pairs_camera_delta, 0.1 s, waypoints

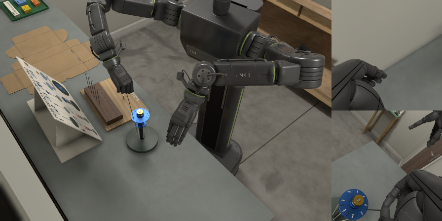R -146 -69 1198, 0 65 76, 65 57 -50, 0, tips 14 33 91, 16 43 92, 6 38 52, -9 36 47, -18 35 43. L 41 61 1012, 0 65 76, 60 -61 52, 81, tips 13 10 103, 18 -89 104, 3 -90 105, -11 -90 102, -24 -88 86. Base. Camera 1155, 0 -65 -76

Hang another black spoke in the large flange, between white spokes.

R: position x=+2 y=+7 z=+4 rotation rx=+0.1 ry=+0.0 rz=+0.0 thumb thumb_x=+3 thumb_y=+10 thumb_z=-6 index index_x=+2 index_y=-9 index_z=-6 middle middle_x=+0 middle_y=-1 middle_z=+1 ring ring_x=+1 ring_y=-1 ring_z=+0 little little_x=+1 little_y=-1 little_z=+1 | L: position x=+0 y=+0 z=+0 rotation rx=+0.0 ry=+0.0 rz=+0.0 | base forward=+0 left=+0 turn_left=+0.0
